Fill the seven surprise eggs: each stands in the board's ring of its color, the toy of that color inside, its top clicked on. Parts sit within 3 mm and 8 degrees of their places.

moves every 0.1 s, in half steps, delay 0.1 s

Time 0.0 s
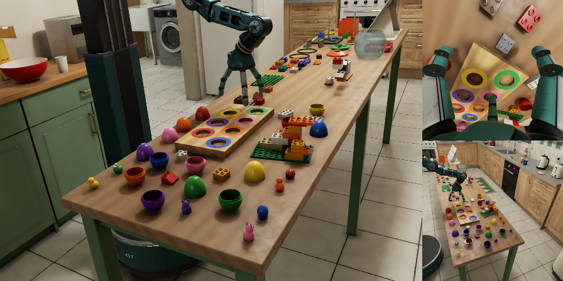C525 R519608571500600500589500453148t500416653i573542653m427542653e486526599

hold
R509500505500508498500t500506500i495497500m505497500
R522502511497522494500t500512500i490494500m510494500
R533502516495534493500t500511500i490494500m510494500
R533502521497538492500t500509500i491495500m509495500
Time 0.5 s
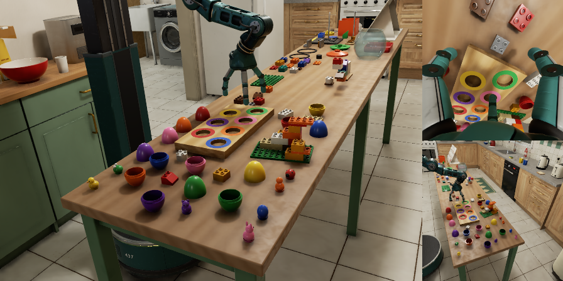C525 R523609572503600498581496442131t500426653i564537653m436537653e487526600

R534498523497538494500t500506500i491495500m509495500
R530498526500538498500t500505500i491495500m509495500
R526498529502538500500t500505500i491495500m509495500
R523498533502540500500t500507500i491495500m509495500
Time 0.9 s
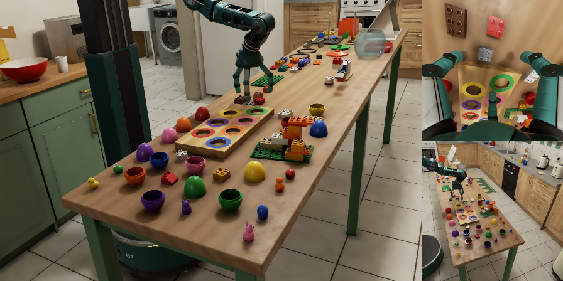C525 R530608578504600496562495422110t500434653i553531653m447531653e488526602

R517502536502540500500t500508500i491495500m509495500
R513504536502540500500t500508500i491495500m509495500
R510506539502538502500t500508500i496498500m504498500
R506506542502538502500t500508500i496498500m504498500
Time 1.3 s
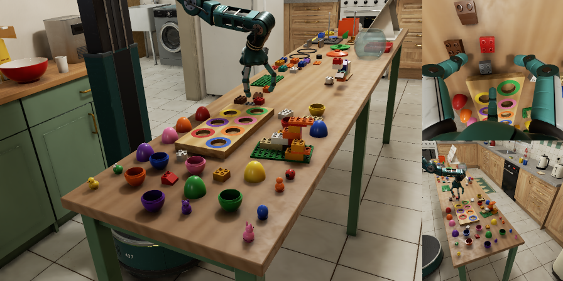C525 R533609584503600496540495409091t500442653i544526653m456526653e486531605

R500506544502540500500t500508500
R492504546502540500500t500500499i494497499m506497499
R483500551502538500500t500509498i483490496m517490496
R477494554502538500500t500502500i498499500m502499500
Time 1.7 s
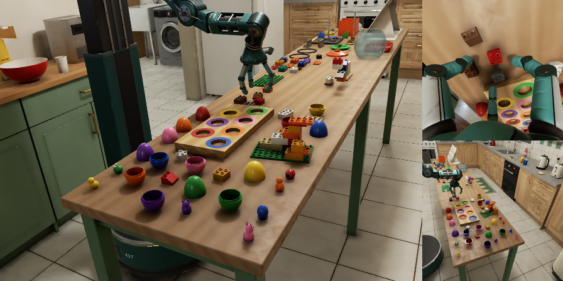C525 R532609595501600497510497401074t500450652i537521652m463521652e477543614

R472490557500540500500i504502501m496502501
R466486557500540498500t500499501
R462482560502540498500
R458480561502538500500i502501500m498501500
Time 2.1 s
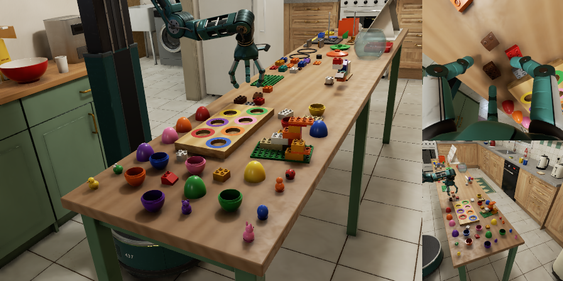C525 R525607607501600497481497402078t500452653i540523653m460523653e463554624

R458478561502538500500
R456478561502540500500
R454476561502540500500
R454476561502540500500
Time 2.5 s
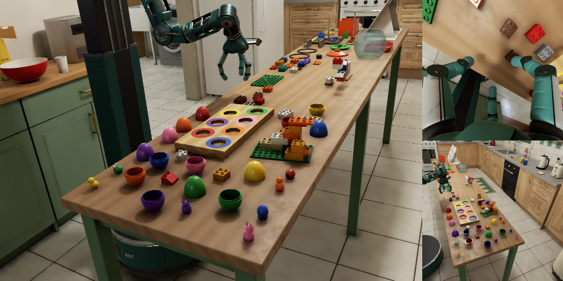C525 R517603618500600498458498409079t500452653i541524653m459524653e453559631

R454474561502540500500
R454474561502540502500
R454476561502538502500
R454478561502536500500
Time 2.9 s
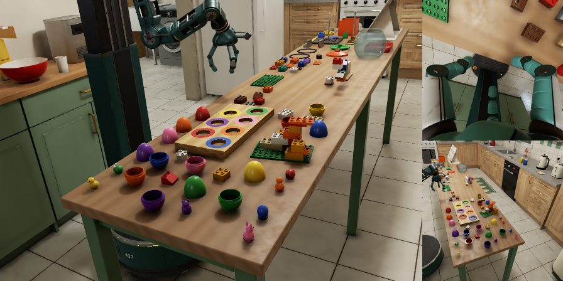C525 R506597633500600499431499427079t500452653i541524653m459524653e436563640

R459480552502532500500
R468484541502526500500
R481490525502516500500
R493496509
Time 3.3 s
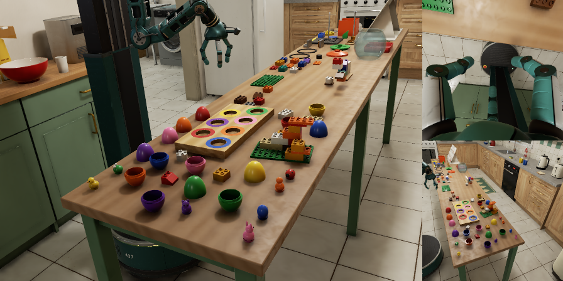C525 R499593642500600500419500441079t500452653i541524653m459524653e426563643

hold
hold
hold
B500500498
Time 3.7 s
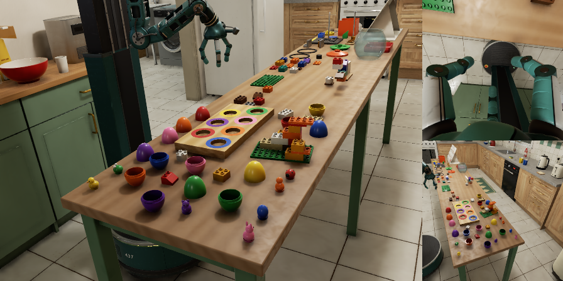C525 R499593642500600500419500441079t500452653i541524653m459524653e426563643

B500500491
B501500481
B502500471
R500500498 B502500463
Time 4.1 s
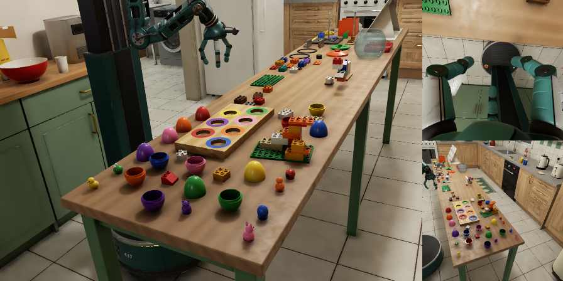C525 R499593638500600500416500445079t500452653i541524653m459524653e426563642

B502500455
R500500498500502500500 B503500447
B504500439
B504500433
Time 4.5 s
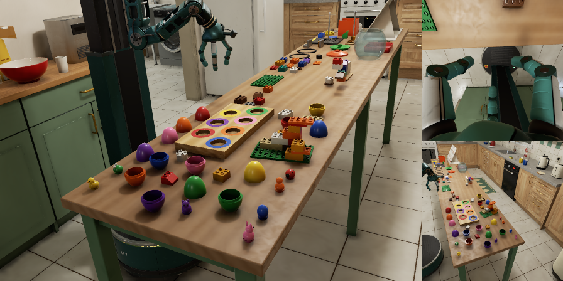C525 R497593624500600500409500459079t500452653i541524653m459524653e425563640

B504500427
B504500423
B504500419
R498500500 B504500416
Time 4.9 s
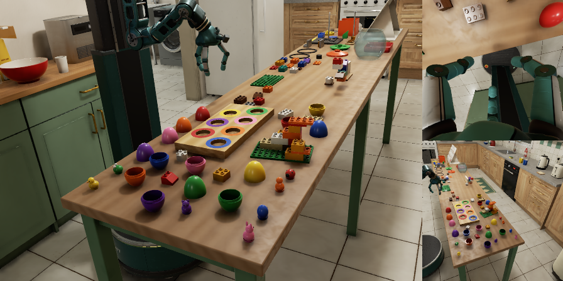C525 R492593608500600500403500477079t500452653i541524653m459524653e424563637

B505500415
B505500414
B505500414
B504500415
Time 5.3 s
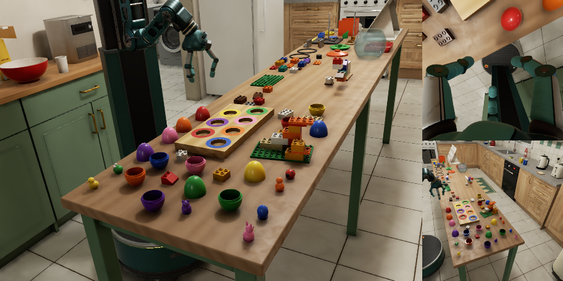C525 R478593587500600500400500504079t500452653i541524653m459524653e421563633

B505500418
B504500422
B504500426
B504500432
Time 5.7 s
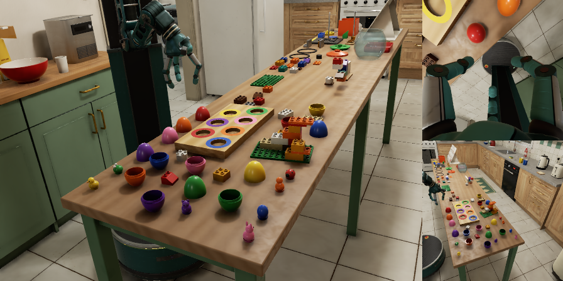C525 R463593573500600500404500527079t500452653i541524653m459524653e418563631

B504500439
B503500446
B502500454
B502500463
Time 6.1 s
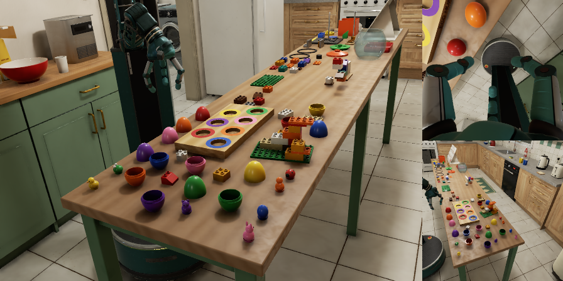C525 R451593565500600500409500542079t500452653i541524653m459524653e416563629

R502498502 B502500472
B502500481
R502500500 B501500490
B503500497
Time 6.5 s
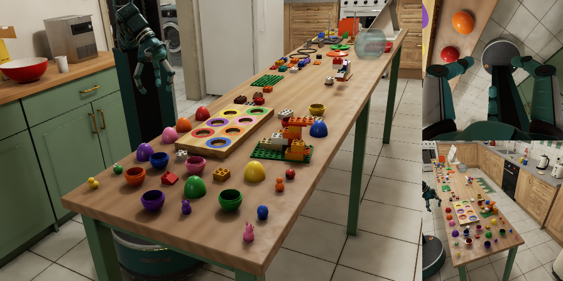C525 R446593562500600500412500547079t500452653i541524653m459524653e415563629

B510500501
B522500503
B534500504
B544500504
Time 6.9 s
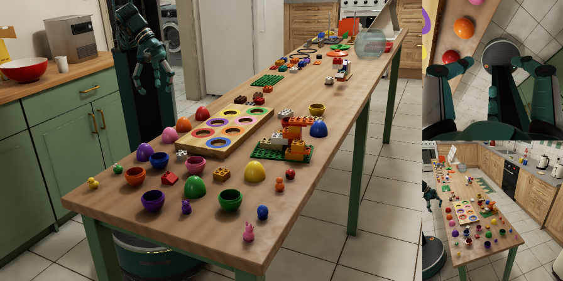C525 R447593558500600499412501547079t500452653i541524653m459524653e415563625

B552500505
B559500506
B565500507
B568500508
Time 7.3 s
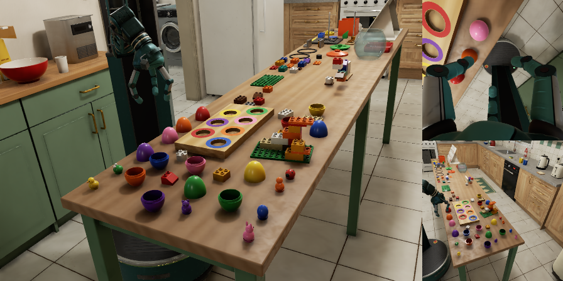C525 R448593531500600500411500545079t500452653i541524653m459524653e415563597

B569501508
B570501508
B567500507
B564500506
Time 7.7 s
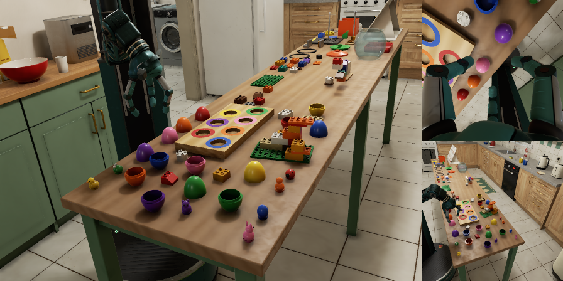C525 R450593503500600500410500543079t500452653i541524653m459524653e415563568

B557500507
B551500507
B541500505
B531500504
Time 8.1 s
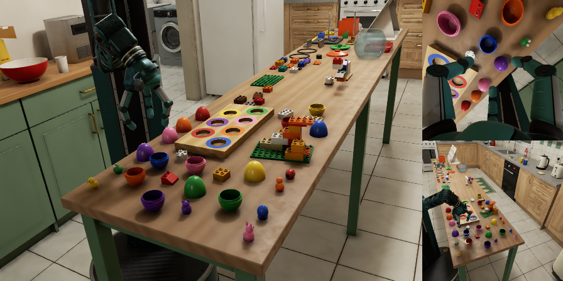C525 R452593482500600500409500542079t500452653i541524653m459524653e416563547

B520500502
hold
hold
hold
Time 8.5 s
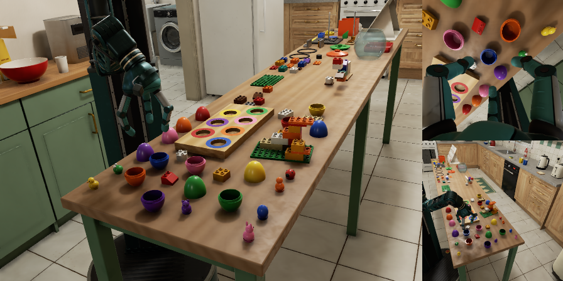C525 R452593477500600500409500542079t500452653i541524653m459524653e417563541

R501502504 B501500500
R500516498e500516500
R499534496e500534500
R499546496e500546500
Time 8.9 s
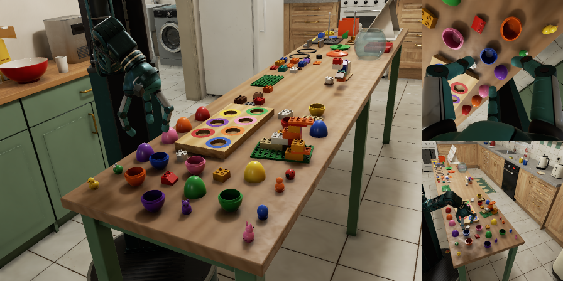C525 R452597477500600500409500542079t500452653i541524653m459524653e417566541

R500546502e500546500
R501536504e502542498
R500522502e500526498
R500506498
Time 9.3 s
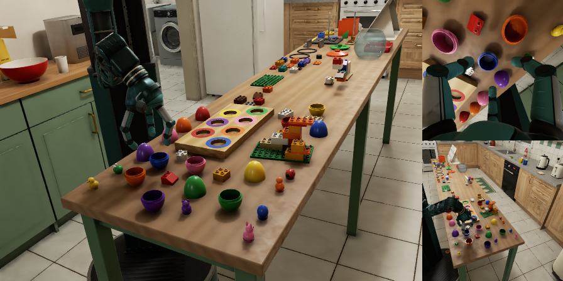C525 R452604477500600500409500542079t500452653i541524653m459524653e417574541

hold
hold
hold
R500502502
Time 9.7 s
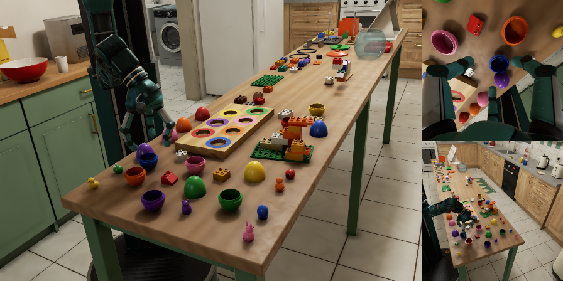C525 R452604477500600500409500542079t500452653i541524653m459524653e417574541

R507506505500496500500
R513512508500492500500
R516514510500492500500
R513512508500494500500
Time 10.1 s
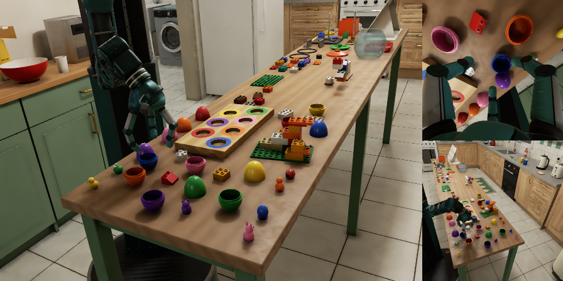C525 R454606478500600500407500538079t500452653i541524653m459524653e416574542

R507506505500496500500
R502502502
hold
hold
R492500485500496500500
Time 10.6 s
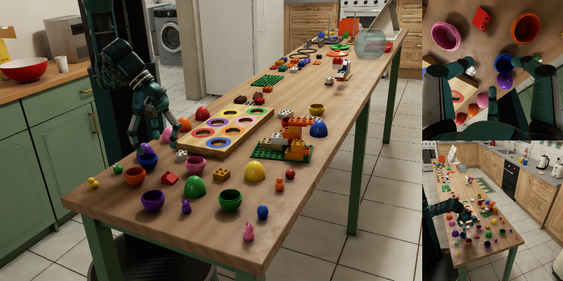C525 R455607479500600500407500536079t500452653i541524653m459524653e416574542

R482500470500490500500
R474500459500480500500
R471500456500472500500
R471500456500468500500
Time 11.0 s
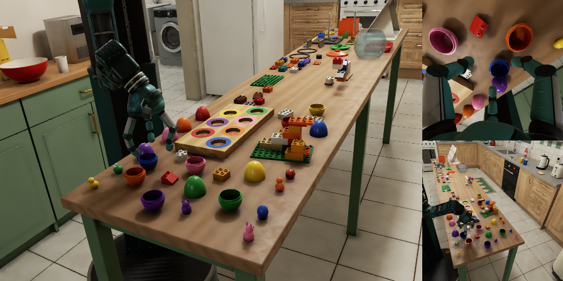C525 R452607474500600500404500529079t500452653i541524653m459524653e418574538

R474500459500466500500
R474500459500468500500
R472498460500470500500
R474500463500478502500
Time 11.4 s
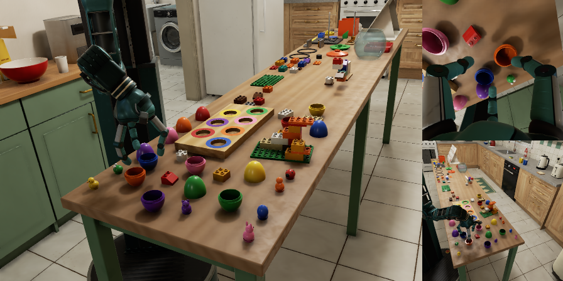C525 R446607464501600500400501504079t500452653i541524653m459524653e420573524

R482500470500486502500
R490500483
R495500495500498500500
R500500500
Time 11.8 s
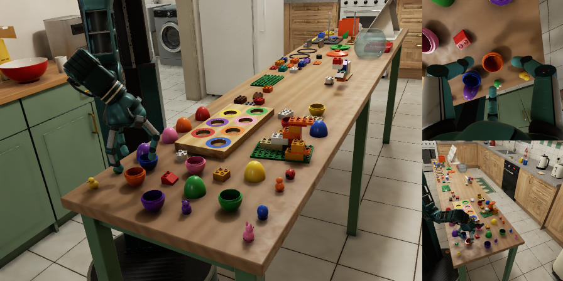C525 R442607459500600500400500494079t500452653i541524653m459524653e420572519

hold
hold
hold
R500520500t500505500i496497500m504497500
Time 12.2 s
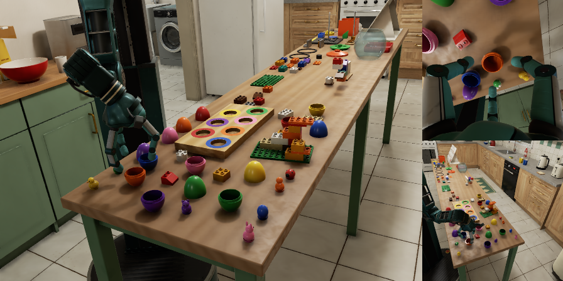C525 R442607459500600500400500494079t500452653i541524653m459524653e420572519

R500538500
R500546502t500505500i496497500m504497500
R500542500t500505500i495497500m505497500
R500532500t500505500i495497500m505497500
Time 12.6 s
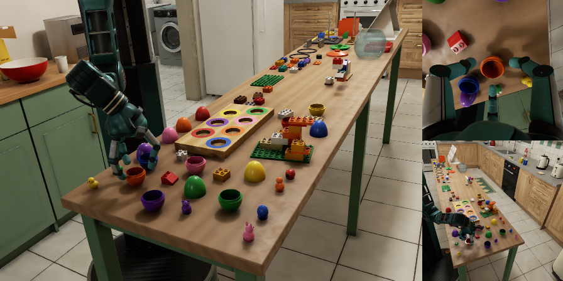C525 R443615459500600500400500494068t500458653i537521653m463521653e419573522

R500520500t500506500i495497500m505497500
R500510500t500506500i495497500m505497500
Rt500506500i495497500m505497500
Rt500506500i495497500m505497500
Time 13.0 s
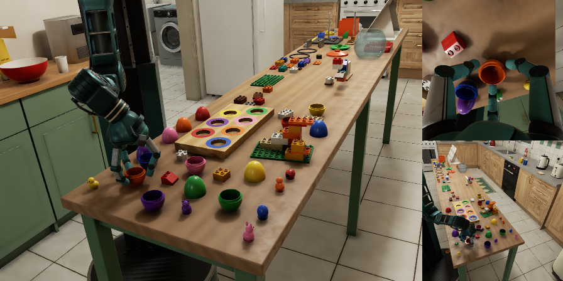C525 R443618459500600500400500494053t500466653i531518653m470518653e419573522

Rt500506500i495497500m505497500
Rt500501500i499499500m501499500
Rt500504498i494497498m506497498
Rt500508497i489494496m511494496
R500498500t500511496i486492494m514492494
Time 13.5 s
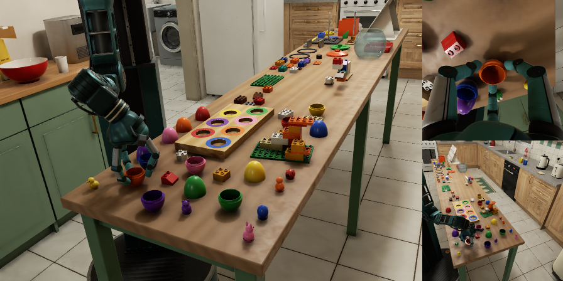C525 R443618459500600500400500494048t500468653i528516653m472516653e419573522

R505482503500498500500
R513464508500494500500
R531452520500490500500i488493496m512493496
R551448531500486500500
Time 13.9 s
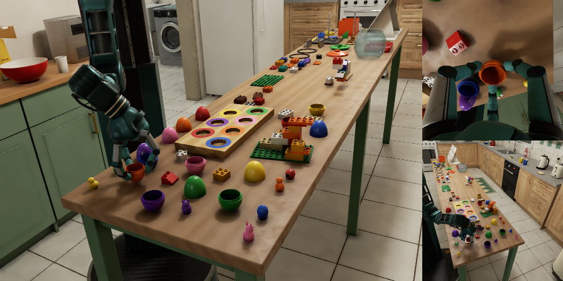C525 R444613460500600500400500492046t500469652i527516652m473516652e420573522

R567450545500486500500
R578454553500488500500
R584466561502490500500
R586474564502490500500
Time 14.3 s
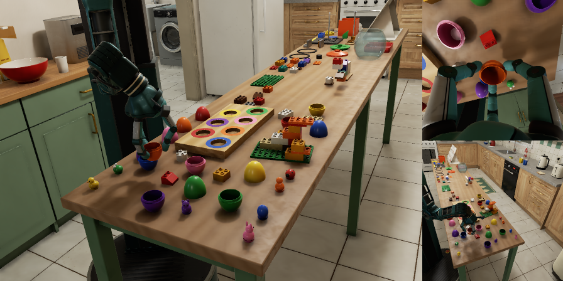C525 R459603470500600499402500482046t500470652i527516652m473516652e423573524

R585486569502492500500
R583492569500494498500
R581498571500494498500
R579500573502494498500
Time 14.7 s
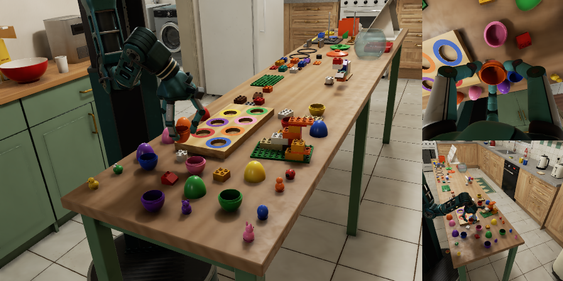C525 R476600484499600499403499477046t500470652i527516652m473516652e425573528

R580500577
R578500578502496498500
R574500580500494498500
R570500579500492500500
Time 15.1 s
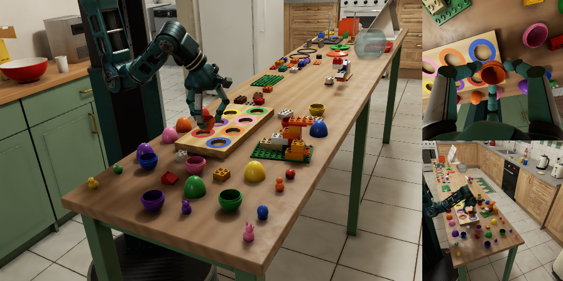C525 R491600498500600500403500474046t500470652i527516652m473516652e428573529

R561498572500492500500
R552500563502492498500
R539500547502492498500
R527500534
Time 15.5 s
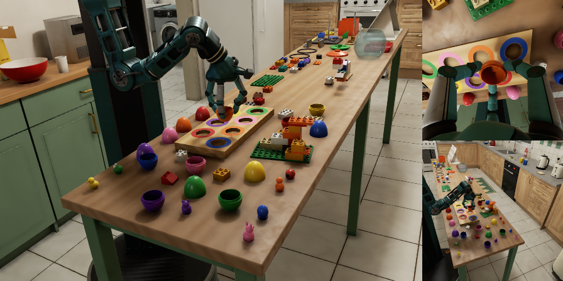C525 R505601515500600500405500468046t500470652i527516652m473516652e434572531

R515498518
R503500506500498500500
hold
hold
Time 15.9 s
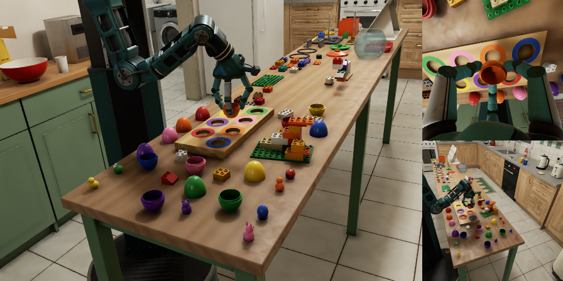C525 R507600518500600500406499466046t500470652i527516652m473516652e435572531

R502522498
R502542498
R502554498500500498500
R500552500
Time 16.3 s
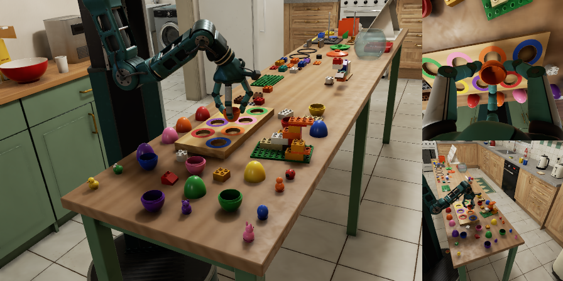C525 R507605518499600500406499466046t500470652i527516652m473516652e434573531

R500542500
R500530500
R500518500
R500510500
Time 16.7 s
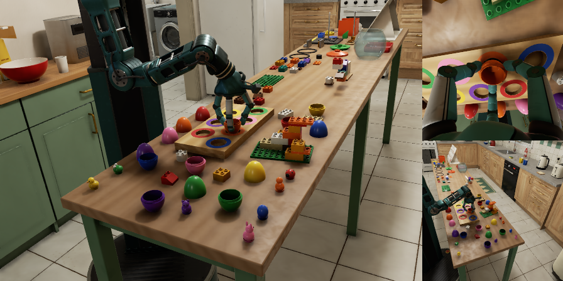C525 R508614518500600500406500466046t500470652i527516652m473516652e431573532

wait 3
Rt500505498i494496498m506496498
Rt500501500i499500500m501500500
Rt500499500i501500500m499500500
Rt500498500i501501500m499501500
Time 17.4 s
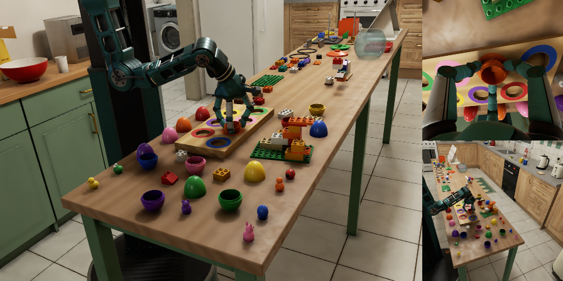C525 R508615518500600500406500466049t500468652i529517652m472516652e430573533

Rt500498500i502501500m498501500
Rt500497500i502501500m498501500
Rt500493500i506503500m494503500
Ri505503500
hold
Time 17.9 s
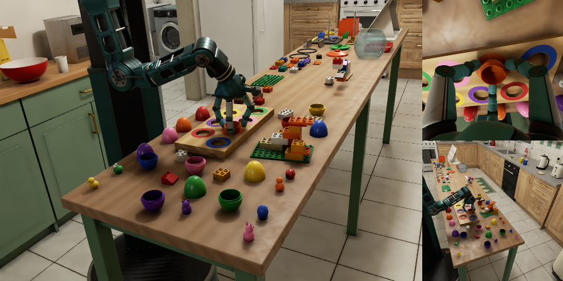C525 R508615518500600500406500466055t500464652i531518652m469518652e430573533

hold
hold
hold
R501482494500502500500t500505500i495497500m505497500
R504464485500504500500t500511500i491495500m509495500
